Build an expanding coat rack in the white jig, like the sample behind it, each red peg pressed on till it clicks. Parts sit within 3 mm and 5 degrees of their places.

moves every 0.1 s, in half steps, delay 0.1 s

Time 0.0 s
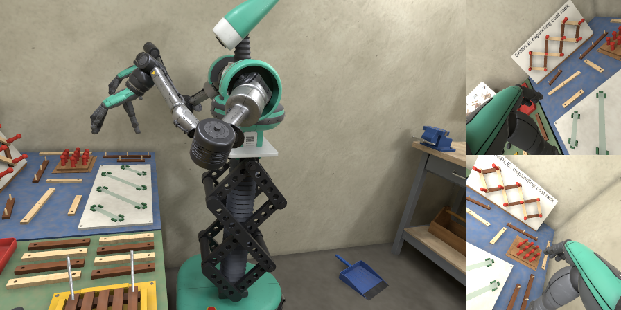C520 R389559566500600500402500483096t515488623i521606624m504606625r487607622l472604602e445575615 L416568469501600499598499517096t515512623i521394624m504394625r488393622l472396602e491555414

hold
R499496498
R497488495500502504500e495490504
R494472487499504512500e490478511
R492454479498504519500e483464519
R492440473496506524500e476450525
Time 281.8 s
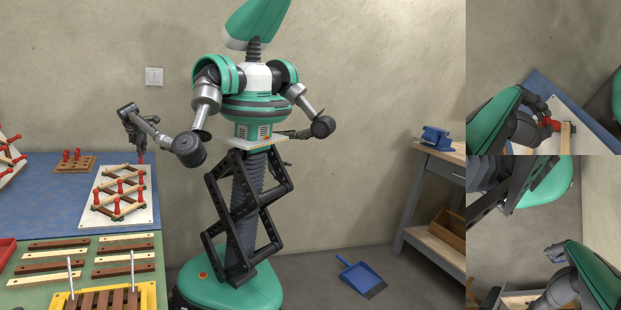C520 R579645597579528446482595524096t515488623i521606624m504606625r487607622l472604602e607575573 L411615546501600498500498400011t515467624i524441626m506440625r490457556l478458551e471580472

hold
hold
hold
L500502496501500502500
L501504493502500504500
L502508495
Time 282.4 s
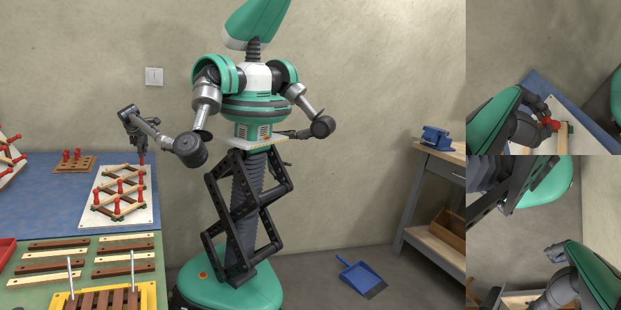C520 R579645597579528446482595524096t515488623i521606624m504606625r487607622l472604602e607575573 L411616545500600499500499400011t515467624i524441626m506440625r490457556l478458551e473580472

L501510497501500502500
L500510500
L498510501
L498510501t501485495m500507497
L500510500
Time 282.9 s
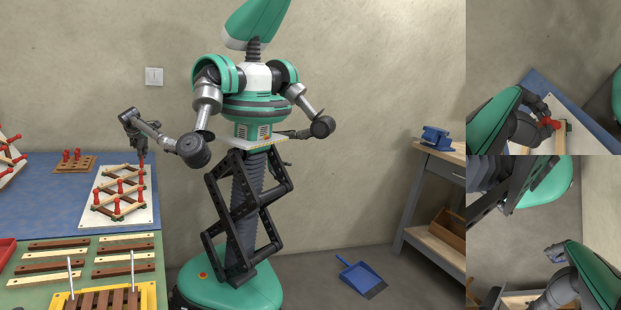C520 R579645597579528446482595524096t515488623i521606624m504606625r487607622l472604602e607575573 L411618545499600499500499400012t515467624i524441626m506440625r490457556l478458551e474581472

L500510500
L500510500
L499510498
hold
hold
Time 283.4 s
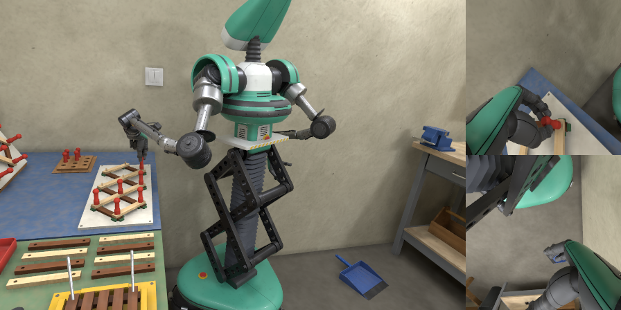C520 R579645597579528446482595524096t515488623i521606624m504606625r487607622l472604602e607575573 L411619545499600499500499400011t515467624i524441626m507440625r490457556l478458551e474581472

hold
L500500500
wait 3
L500500500
hold
hold
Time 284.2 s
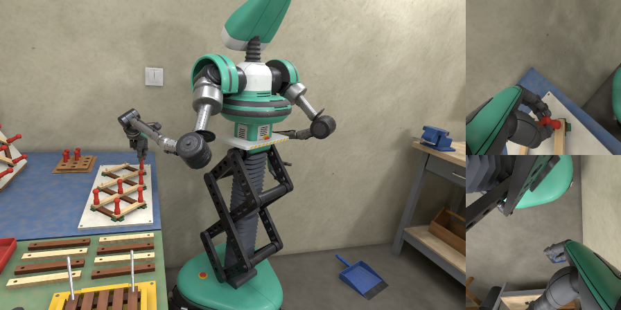C520 R579645597579528446482595524096t515488623i521606624m504606625r487607622l472604602e607575573 L411619545499600499500499400013t515468624i524440626m506440625r490457556l478458551e474581472

hold
Lt502489497i499507498m499505498
Lt500497499i500502499m500501499
Lt500501500i500499500m500499500
Lt500501500i500498500m500499500
Lt500502500i499498500m500498500
Lt500502500i500498500m500497500
Lt500503500i500497500m500497500
Lt500502500i500498500
Lt500501500i500497500r500501502l500501501
Lr500502506l500500503
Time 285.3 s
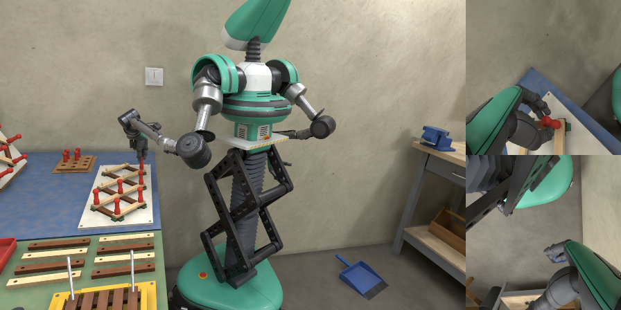C520 R579645597579528446482595524096t515488623i521606624m504606625r487607622l472604602e607575573 L411619545499600499500499400021t515472624i524436626m506436625r490457556l478458551e474581472

L500494500i500499500r500502504l500501503
L500478500r500503505l501502506
L500466500r500502504
L500474500
Lr500500502l500500502
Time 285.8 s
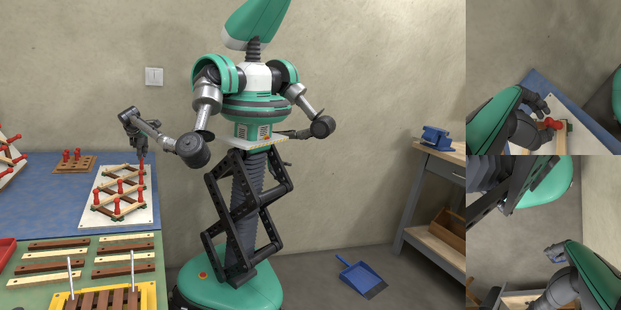C520 R579645597579528446482595524096t515488623i521606624m504606625r487607622l472604602e607575573 L411615545499600499500499400021t515472624i524435626m506435625r490461563l479461558e473580471

L500498500r500500502
Lt500497500i500505499m500503500r500499502l500500501
Lt500495500i500507499m500505500
Li500506500
Lt500495500i500504500m500505500
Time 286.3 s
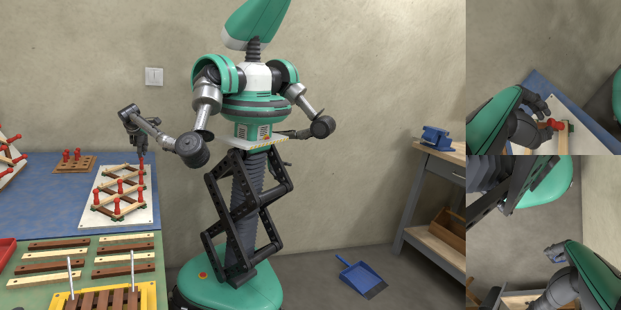C520 R579645597579528446482595524096t515488623i521606624m504606625r487607622l472604602e607575573 L411614545499600499500499400013t515468624i524441625m506439625r490460566l478461559e473580471

Lt500496500i500504500m500505500
Lt500496500i500505500m500505500
Lt500496500i500505500m500505500
Lt500495500i500505500m500505500
Lt500495500i500504500m500504500
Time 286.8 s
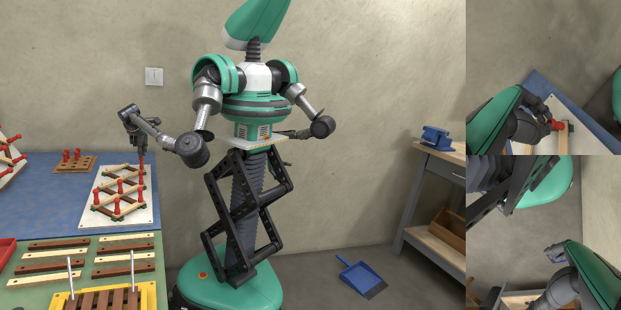C520 R579645597579528446482595524096t515488623i521606624m504606625r487607622l472604602e607575573 L411614545499600499500499400000t515462624i524447626m506447625r490460566l478461559e473580471

Lt500495500m500503500
Lt500497499i499502499m500502499
L500508500t501491497i498505498m499505498r500500498l500500499
L500514500t502486494i498507497m499508496r500500497l501500497
L500518500t501495498i499503499m500503499
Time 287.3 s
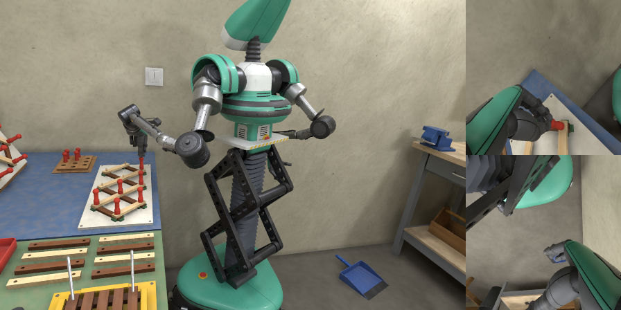C520 R579645597579528446482595524096t515488623i521606624m504606625r487607622l472604602e607575573 L411616545499600499500499400000t515458624i523450625m506451624r490460564l479461558e474580472

L500518500t501497499r500500497
L500524500t501493498i499504499m500502499r500500497l500499498
L500526500r500499498
hold
Lm500502500
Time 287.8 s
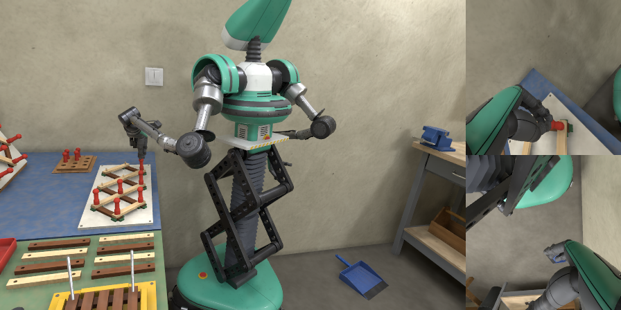C520 R579645597579528446482595524096t515488623i521606624m504606625r487607622l472604602e607575573 L411617545498600499500499400000t515459624i524451625m506451624r491459561l479460555e474581472

L499520498
hold
L499518498
L500508496
L496498497t501493498i499503499
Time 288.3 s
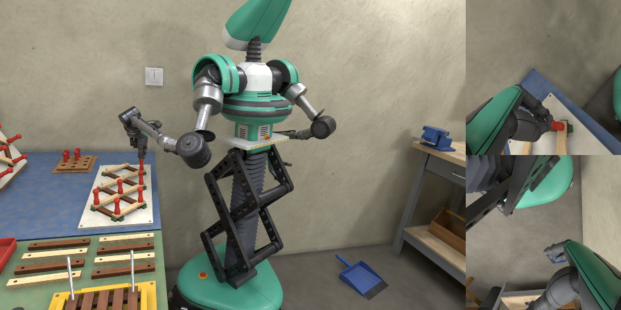C520 R579645597579528446482595524096t515488623i521606624m504606625r487607622l472604602e607575573 L411617545498600499500499400000t515459624i524451625m506451624r491459561l479460555e474581472

L480486505499498498500t500499499i500497500m500496501r499500501l500500501
L460478513500496500500t500509500i501489501m500488501r500500502l500500502
L432484524500494500500t500515500i501483500m501484500l500500503
L409496532502492499500i500483501m500486501r500500502l500500502
L396502538502488499500i499491499m500492500r500500502l500500502
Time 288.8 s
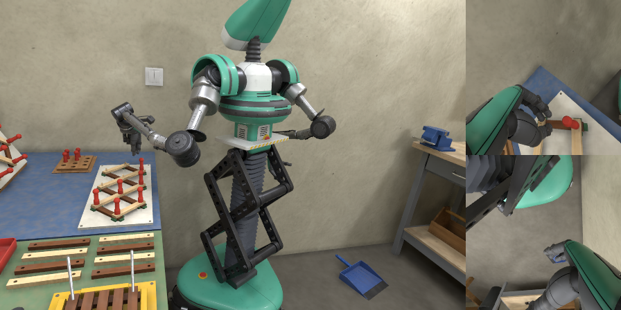C520 R579645597579528446482595524096t515488623i521606624m504606625r487607622l472604602e607575573 L399614550500600499504499400019t515470624i524436626m507436625r490459563l478460558e460581475

L392504538500482500500
L392504538501478502500r500500502
L392502538501476502500l500501501
L392502538501472502500
L390504539501470502500
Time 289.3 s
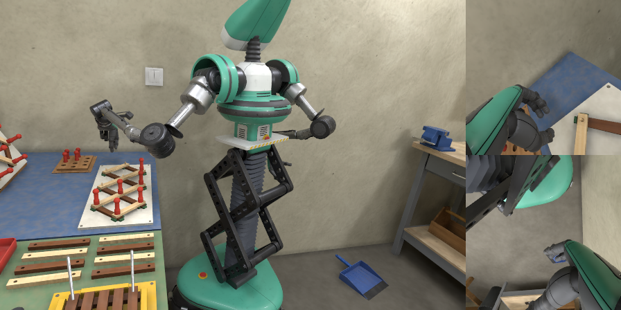C520 R579645597579528446482595524096t515488623i521606624m504606625r487607622l472604602e607575573 L371616559501600499523499403026t515474624i523433625m507433625r490459566l478461559e439578487

L390506539501466502500l501500500
L393504540501464502500
L398504537503462501500
L405504537503462501500
L410504534501462502500
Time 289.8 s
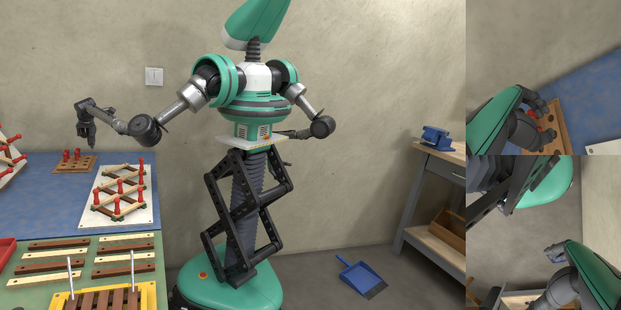C520 R579645597579528446482595524096t515488623i521606624m504606625r487607622l472604602e607575573 L344617569502600500552499414026t515474624i523433625m507433625r490459566l479461559e425576505

L418504532499462503500
L433506527499468503500
L452508521501476502500
L475508512501486502500
L492508506
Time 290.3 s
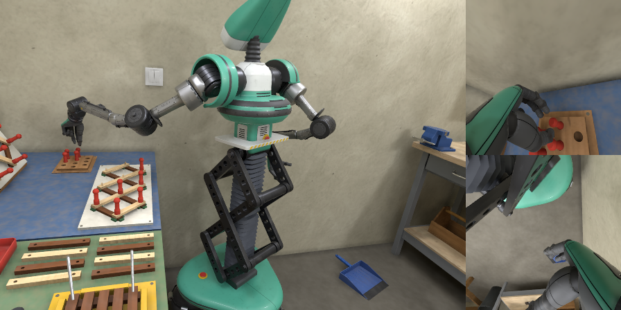C520 R578645597579528446482595524096t515488623i521606624m504606625r487607622l472604602e607575573 L329619575502600500571499430026t515474624i523433625m507433625r490459566l479461559e419572520

hold
hold
hold
L500504500
L502518499499500503500
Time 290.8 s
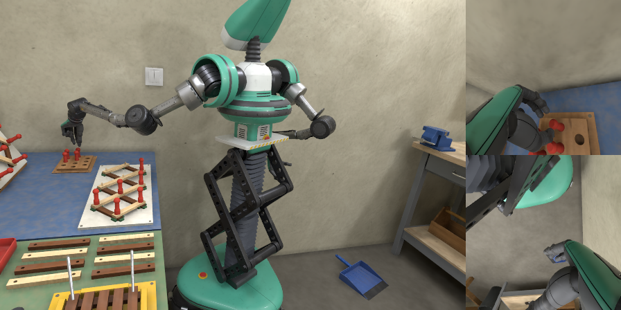C520 R579645597579528446482595524096t515488623i521606624m504606625r487607622l472604602e607575573 L328619575501600500571499430026t515474624i523433625m507433625r490459566l479461559e419572520

L504532498
L504534498499500503500
L502528499
L501516502
hold
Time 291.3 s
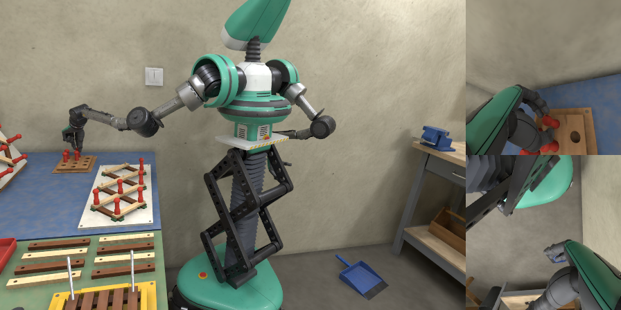C520 R579645597579528446482595524096t515488623i521606624m504606625r487607622l472604602e607575573 L329626575500600500571500430026t515474624i523433625m507433625r490459566l479461559e420574520

hold
Lt500498500i500501500m500502500
Lt500496500i500503500m500505500
Lt500496500
Lt500496500i500503500m500505500
Lt500496500i500503500m500505500
Li500503500m500505500
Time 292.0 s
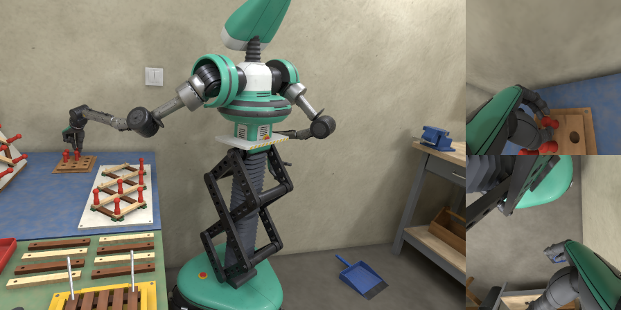C520 R579645597579528446482595524096t515488623i521606624m504606625r487607622l472604602e607575573 L329626575500600500571500430017t515470624i523436625m507438625r490459566l479461559e420574520

Lt500501500i500504500m500499500
hold
Li500504500m500499499
Lt500496499i500499500m500502499
Lt500491498i500502499m499505498r500500499l500500499
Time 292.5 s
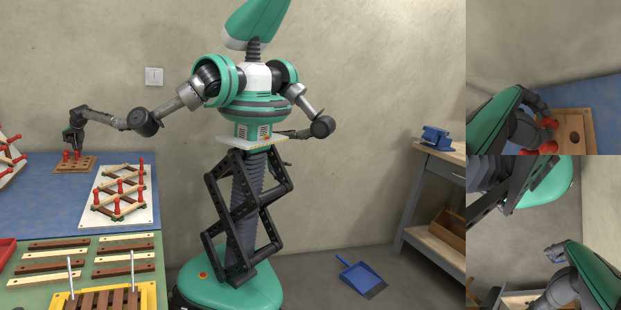C520 R579645597579528446482595524096t515488623i521606624m504606625r487607622l472604602e607575573 L329626575500600500571500430016t515471625i524440625m507438625r490459566l479461559e420574520

Lr500500497l500500497
Lt500491498i499504499m500505499
L500494500t501491498i499504499m500506498r500500497
L500486500t501490498i499505499r500500497l501499498
L500470500t500490497l501499498
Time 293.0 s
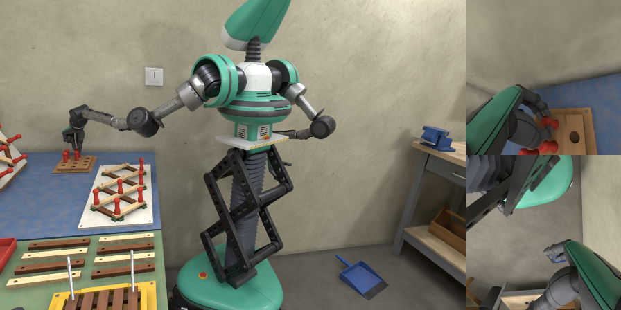C520 R579645597579528446482595524096t515488623i521606624m504606625r487607622l472604602e607575573 L329626575500600500571500430013t515468624i523440625m506439625r490459562l479461557e420574520

L500458500m500506497r500500497l501499498
L500446500m500507497r500500497l500500498
L500446500t500489497i499505498l500500498
L500464500r499499497l500500498
Ll500499498
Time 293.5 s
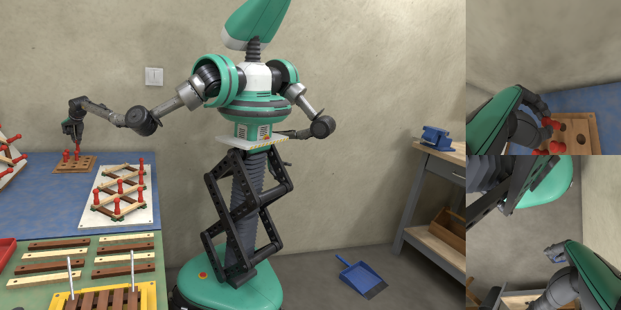C520 R579645597579528446482595524096t515488623i521606624m504606625r487607622l472604602e607575573 L329614575499600500571500430012t515468624i523441625m507440625r491459558l479460553e419572518

Lt501488496
Lr500499499l500499499
L503498496r500498499
L516490488
L534482475
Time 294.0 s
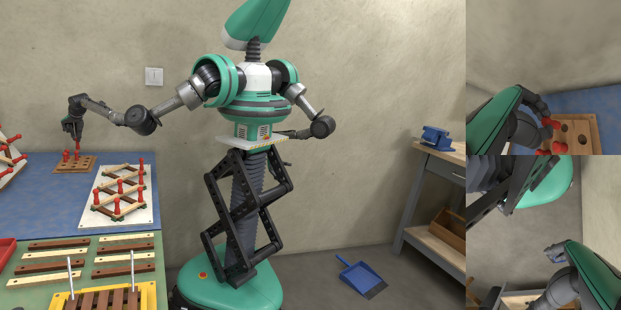C520 R578645597579528446482595524096t515488623i521606624m504606625r487607622l472604602e607575573 L329614574500600500571500430012t516468624i523441625m507440625r490458556l478458551e419572516

L561486455
L582494439t500486496i499506498m499508497
L590500428499502498500e562518397
L590500424e568512406
L587500417e574510414
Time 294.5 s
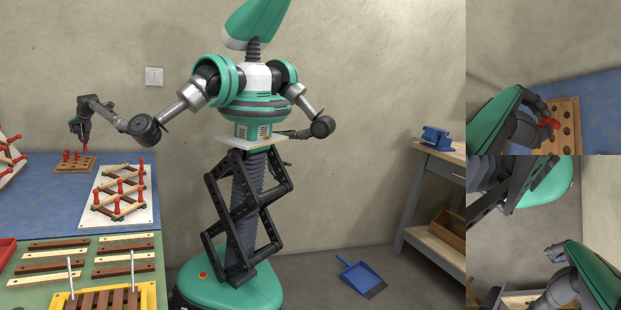C520 R579645597579528446482595524096t515488623i521606624m504606625r487607622l472604602e607575573 L347611561499600499571500429012t515467624i523441625m506440625r490457556l478458551e433577492

L583500414498500496500
L579502409
L575502407498500496500
L571502402
L568502401496500497500
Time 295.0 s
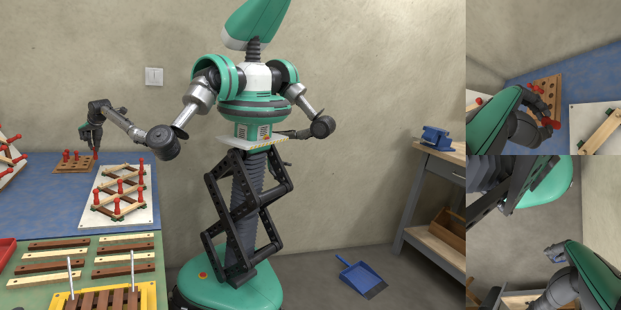C520 R579645597579528446482595524096t515488623i521606624m504606625r487607622l472604602e607575573 L368611538500600499571499429012t515467624i523441625m506440625r490457556l478458551e456580476

L564502398
L561502396
L552504395498502496500
L545506399
L533514420497500499500
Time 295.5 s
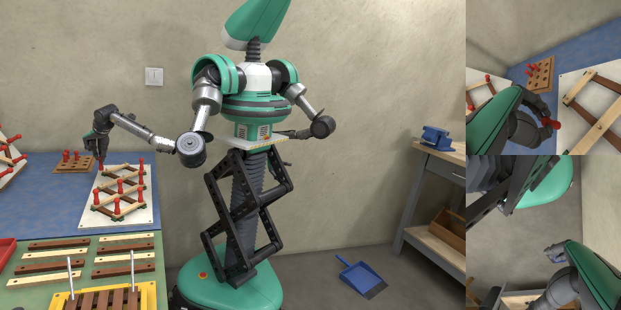C520 R579645597579528446482595524096t515488623i521606624m504606625r487607622l472604602e607575573 L383612512500600497570498429012t515467624i523441625m506440625r490457556l478458551e477580471

L522520448
L510518475
L503510492499500498500
hold
L498502501
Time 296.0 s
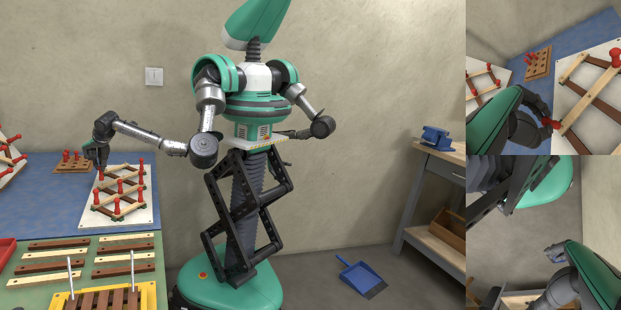C520 R579645597579528446482595524096t515488623i521606624m504606625r487607622l472604602e607575573 L386615503501600496570497429012t515467624i523441625m506440625r490457556l478458551e482580471

hold
hold
L502502499501500502500
L503504496
L503508496501498502500
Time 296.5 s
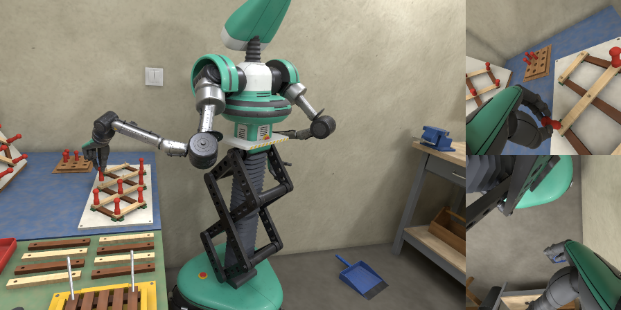C520 R579645597579528446482595524096t515488623i521606624m504606625r487607622l472604602e607575573 L386616503500600497570497429012t515467624i523441625m506440625r490457556l478458551e482580471

L502510499t499487496m500509496
L500512500
L500512500
L500514500
L500512500
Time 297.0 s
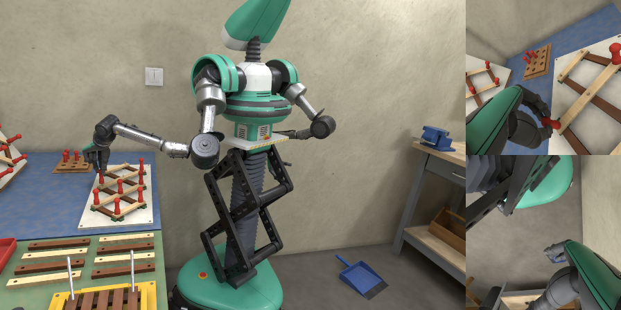C520 R579645597579528446482595524096t515488623i521606624m504606625r487607622l472604602e607575573 L387618502500600497571498429012t515468624i523441625m506440625r490457556l478458551e483581472

L500510500
hold
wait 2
L500500500
hold
hold
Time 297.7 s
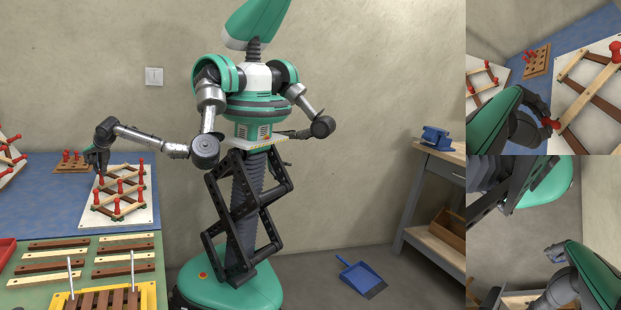C520 R579645597579528446482595524096t515488623i521606624m504606625r487607622l472604602e607575573 L387619502500600497571498429012t515468624i523441625m506440625r490457556l478458551e483581472

hold
L500500500
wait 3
Lt500490497i499504498m500506497
Lt500497499i500501499m500502499
Lt500501500i500499500m500499500
Lt500501500i500499500m500499500
Lt500502500i500498500m500498500
Lt500502500i500498500m500498500
Li500498500m500498500
Lr500501501l500501501
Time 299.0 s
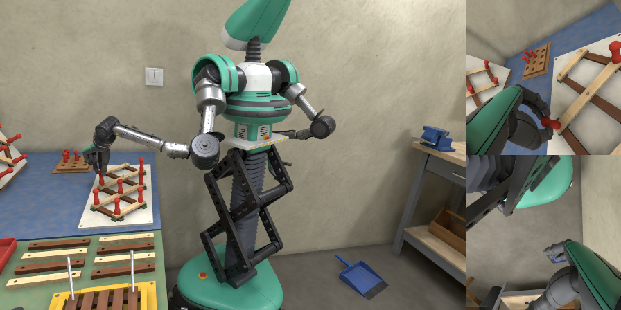C520 R579645597579528446482595524096t515488623i521606624m504606625r487607622l472604602e607575573 L386619502500600497571498429018t514471624i524438625m506437625r490457556l478458551e483581472

L500494500i500498501m500499500r500501502l500500503
L500478500i500498501m500499500r500502506l500501504
L499464498r500501504l501503504
L500474500i500499500r500501507l501502505
L500490500r500501505
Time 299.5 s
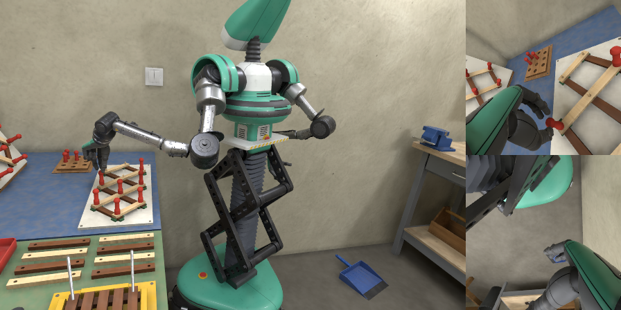C520 R579645597579528446482595524096t515488623i521606624m504606625r487607622l472604602e607575573 L386614502500600497571498429020t515471624i524436625m506435625r490459562l479461556e482580471

hold
Lt500497500i500503500m500503500r500500502l500500502
Lt500495500i500505500m500505500
hold
Lt500496500i500505500m500505500
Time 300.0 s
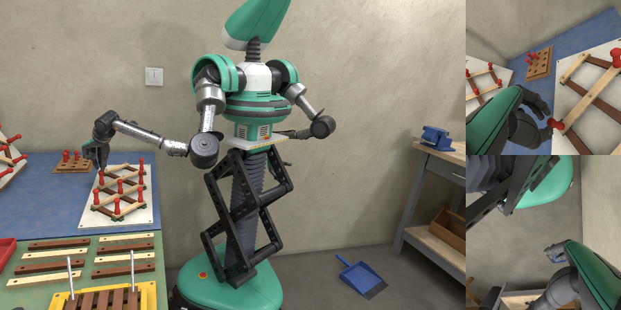C520 R579645597579528446482595524096t515488623i521606624m504606625r487607622l472604602e607575573 L386614502500600497571498429013t515467624i524440625m506439625r490460566l478461560e482580471

Lt500496500i500505500m500505500
Lt500496500i500505500m500505500
Lt500496500i500505500m500505500
Lt500496500i500505500m500505500
Lt500496500i500505500m500505500
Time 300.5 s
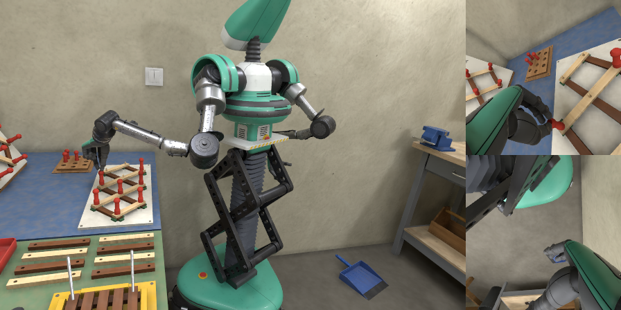C520 R579645597579528446482595524096t515488623i521606624m504606625r487607622l472604602e607575573 L386614502500600497571498429000t515462624i524446626m506447625r490460566l478461560e482580471

Lt500496500m500503500
Lt500499500m500501500
L500506500t501494498i499504498m500503498r500500499l501500499
L500514500t501488496i498506498m499506497r500500497l501500497
L500518500t502482493i498508496m499509495
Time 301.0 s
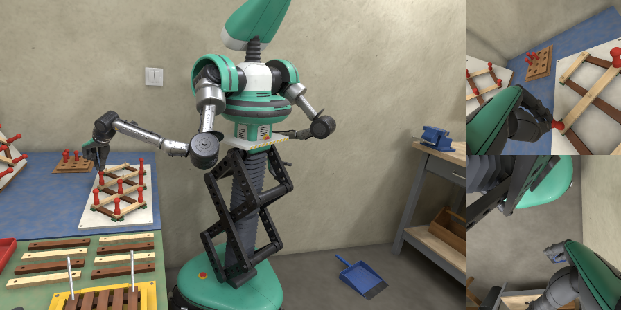C520 R579645597579528446482595524096t515488623i521606624m504606625r487607622l472604602e607575573 L386615502500600497571498429000t515459624i524450625m506451624r490460565l479461559e483580471

L502518499t501492498i499504499m500503499r500500497
L502524499t501494498r500500497l501500497
L500528500
Lr500499498l500499498
hold
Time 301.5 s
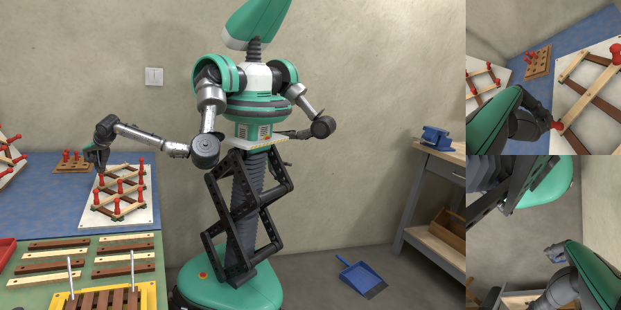C520 R579645597579528446482595524096t515488623i521606624m504606625r487607622l472604602e607575573 L386617503499600497571499429000t515459624i524451625m506452623r490460561l479461555e483581471

hold
L501510497l500500501
L499500498
L490488507501502497500t500499499i500498500m500496501r500500502l500500502
L477478522502504499500t500508500i501489501m500488501l500501502
L460482546500506500500t500514500i500483500m501484500r499499503l501501503
